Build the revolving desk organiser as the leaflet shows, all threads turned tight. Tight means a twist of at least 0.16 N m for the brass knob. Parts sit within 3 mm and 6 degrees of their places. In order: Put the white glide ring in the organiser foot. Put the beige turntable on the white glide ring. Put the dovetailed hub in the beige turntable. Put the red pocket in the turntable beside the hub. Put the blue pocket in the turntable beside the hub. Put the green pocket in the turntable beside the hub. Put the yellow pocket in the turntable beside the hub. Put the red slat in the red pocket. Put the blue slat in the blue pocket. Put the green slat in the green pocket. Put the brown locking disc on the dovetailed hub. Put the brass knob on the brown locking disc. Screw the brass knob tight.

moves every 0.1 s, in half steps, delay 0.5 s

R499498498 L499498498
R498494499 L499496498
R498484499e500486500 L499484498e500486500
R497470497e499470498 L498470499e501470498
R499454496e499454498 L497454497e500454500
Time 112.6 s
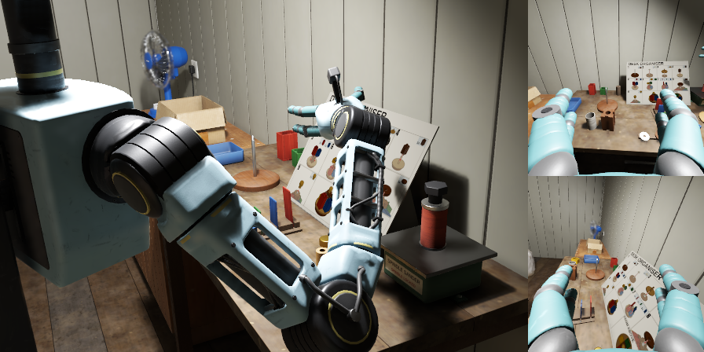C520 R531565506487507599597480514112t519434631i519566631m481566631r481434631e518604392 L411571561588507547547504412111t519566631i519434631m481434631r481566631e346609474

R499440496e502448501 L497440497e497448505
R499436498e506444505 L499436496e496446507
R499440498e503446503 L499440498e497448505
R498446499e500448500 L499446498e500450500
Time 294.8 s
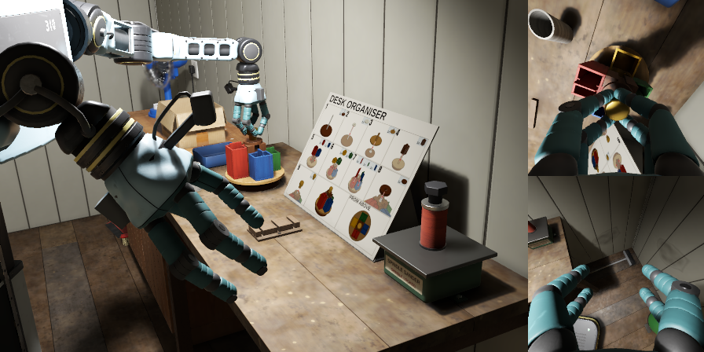C520 R495562363568573502503500400069t519458631i519543631m481542631r481458631e389552343 L490605621500600499568500573000t521505628i519490630m481493629r481511630e423539587

L498506501500514500500i500520490r500479490
L498506501500516500500
L498506501499516498500i500520490m500516492r500480490
L498506501499514498500t497494498i500519491r500480491
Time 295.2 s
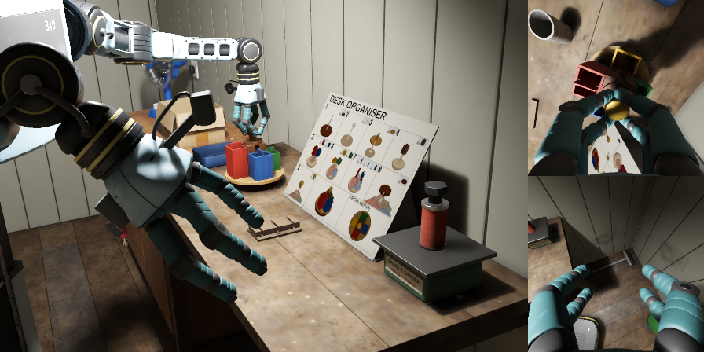C520 R495562363568573502503500400069t519458631i519543631m481542631r481458631e389552343 L490605621500600500568500573000t521505628i519490630m481493629r481511630e423539587

L498506501500510500500t497495498i500518491m500514493r500481491
L498506501498508501500i500518492r500482492
L501500502500500500500t497496498i500517492m500513494
hold
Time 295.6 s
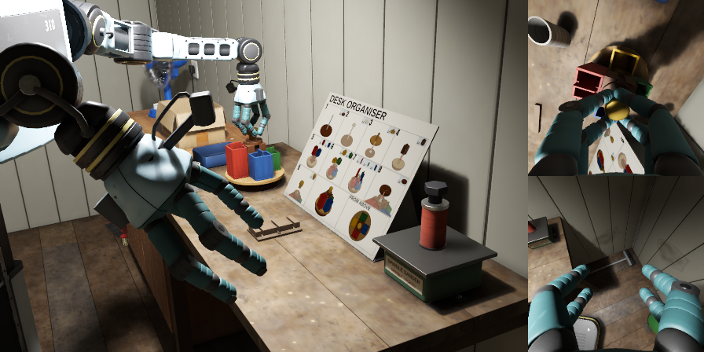C520 R495562362568573503503500400069t519458631i519543631m481542631r481458631e389552343 L490605622500600500574500567000t521505628i519490630m481493629r481511630e423539587

hold
hold
L498502501
Li500516493m500512494r500483493
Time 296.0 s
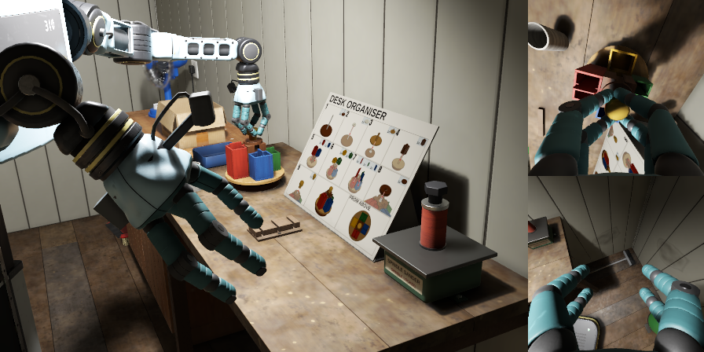C520 R495562362568573503503500400069t519458631i519543631m481542631r481458631e389552343 L490605622500600500577500564000t521505628i519490631m481493629r481512631e423538587

L500500500500500500500t497497499i500515494m500511495r500485494
hold
hold
hold
Lt498496498r500484493
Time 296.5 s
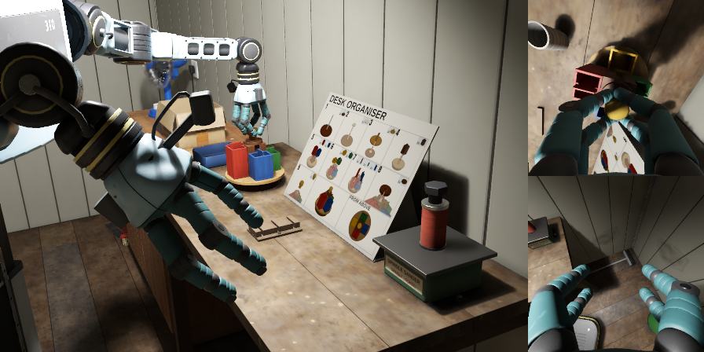C520 R495562362568573502503500400069t519458631i519543631m481542631r481458631e389552343 L490605622501600500576500565000t521505628i519490631m481492630r481511631e422538587

L498498501t498501500i500510496m500506497r500490496
L498480499t498511502i500497499m500493500r500503499
L493458492t498519502i500485500m500482501r500514500
L478432469t498520502i500482500m500480501r500516500
L456418444t498518501i500484501m500483501r500514500
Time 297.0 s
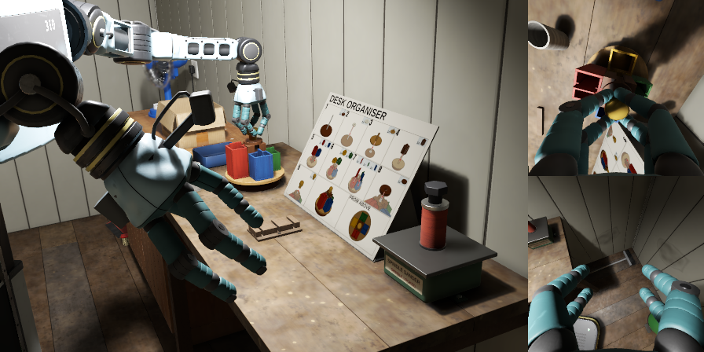C520 R495562363568573502503500400069t519458631i519543631m481542631r481458631e389552343 L490605622500600500576500565000t521505629i519489631m481492630r481512631e423538587

L444418440t499509500i500492500m500492500r500507500
L446426445t499503500
L458446458t500499500e463514494
L472462471e473498500
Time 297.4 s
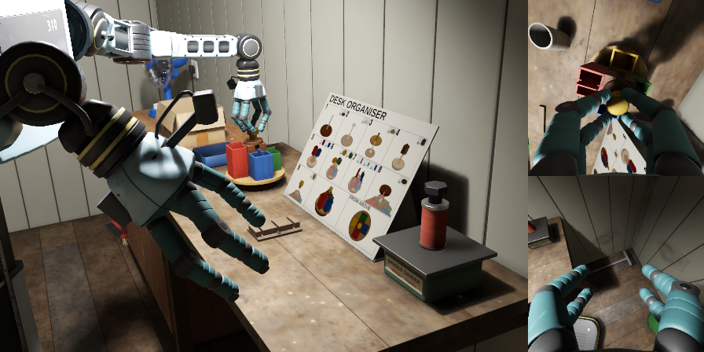C520 R495562363568573502503500400069t519458631i519543631m481542631r481458631e389552343 L490599620501600500576500565025t520521631i519480631m481480631r481521631e419538588

L485480484e486492502
L491490490
hold
hold
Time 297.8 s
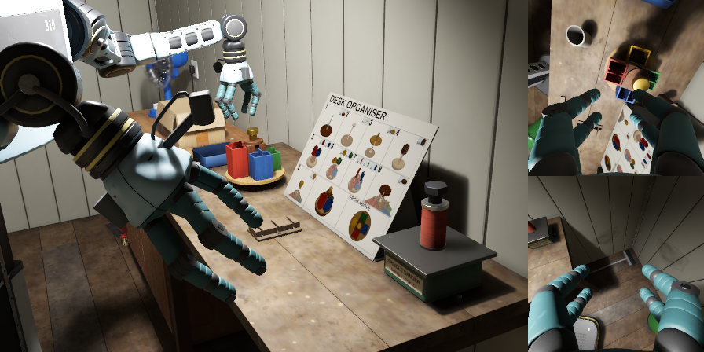C520 R495562363568573502503500400069t519458631i519543631m481542631r481458631e389552343 L481586610501600501576498565041t519529631i519472631m481472631r481528631e409545586

hold
hold
hold
hold
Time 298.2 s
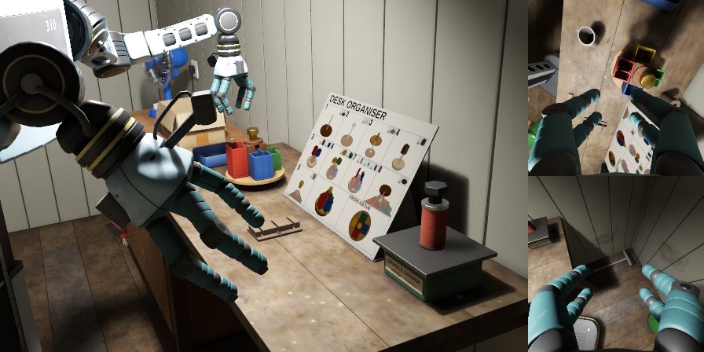C520 R495562363568573502503500400069t519458631i519543631m481542631r481458631e389552343 L479584608501600500576499565040t519528631i519472631m481472631r481528631e407544586

hold
hold
hold
hold
